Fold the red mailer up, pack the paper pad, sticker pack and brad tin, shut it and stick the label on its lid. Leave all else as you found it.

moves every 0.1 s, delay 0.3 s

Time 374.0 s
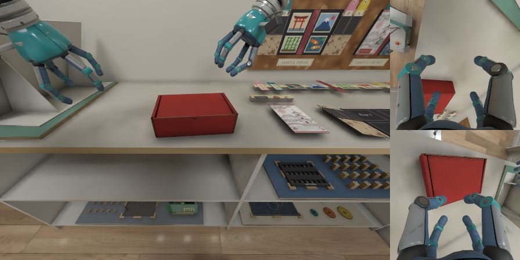C538 R523518354445583495435461566045t500471623i530500623m500529623r471500623e594479297 L427524334513593534407500536091t500552623i553500623m500448623r448500623e368464267 E500538

Rt500498501m500502501r498500501 L452501476513513511500t500493500i495500500m500505500r505500500
L451502478512512511500t500490500i491500500m500509500r509500500
L449503480512511511500t500488500i493500500m500507500r510500500
L450503482512511512500t500488500i490500500m500510500r510500500
L449504484511510513500t500495499i493500499m500507499r506500499
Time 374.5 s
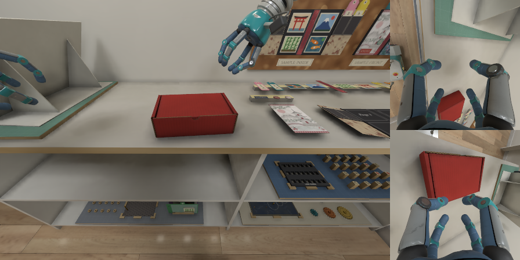C538 R524517355443582495436460566040t500474623i527500623m500527623r473500623e594479297 L402524321508584553422472555070t500543623i541500623m500459623r459500623e356453239 E500538

L451504487510509512500t500489496i483500495m500517495r516500495
L461503492509508510500t500495500i496500500m500504500r505500500
L470502496507506508500i497500501m500503501r503500501
L474502498506505508500t500496499i493500498m500508498r507500498
L474502499506505508500t500500501i501500501m500499501r499500501
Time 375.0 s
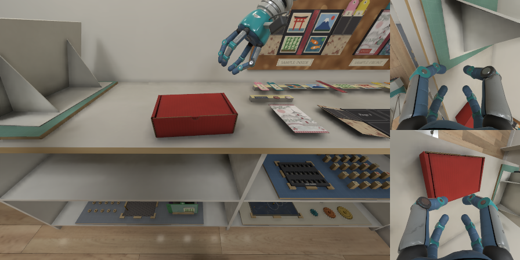C538 R524517355443582495436460566040t500473623i527500623m500527623r473500623e594479297 L375526312502573569443445560042t500528622i528500622m500472622r472500622e357442222 E500538

L475501501506505508500t500501501i501500501m500498501r498500501
L475501503506504508500
L475502504506504508500t500501500
L474503504506505509500
L467504507508506511500
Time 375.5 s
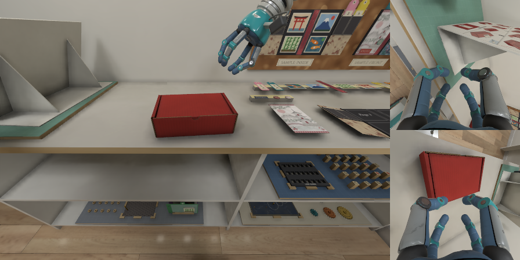C538 R524517355443582495436460566040t500473623i527500623m500527623r473500623e594479297 L360528311499565576458431559034t500524623i524500622m500477622r476500622e357442219 E500538

L460505511509507514500
L456507515509507515500e497517523
L453508518510506517500
L454506522511506518500
L456509521509505517500
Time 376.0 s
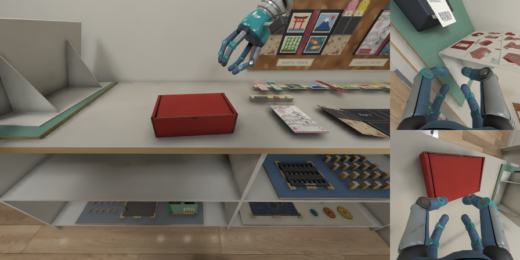C538 R524517355443582495436460566040t500473623i527500623m500527623r473500623e594479297 L342530315495554584478417552037t500525623i525500623m500475623r475500623e355447224 E500538

L470505516506503511500
L488501506503501505500
hold
hold
L498500505
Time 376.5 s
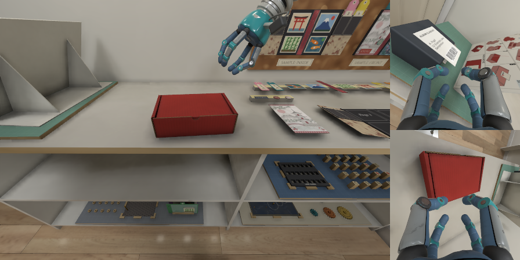C538 R524518355443582495436460566040t500473623i527500623m500527623r473500623e594479296 L320535325491538592507408539037t500525623i525500623m500475623r475500623e355460238 E500538

L496501512
L496501515
L496501514
L498500513
L499499514
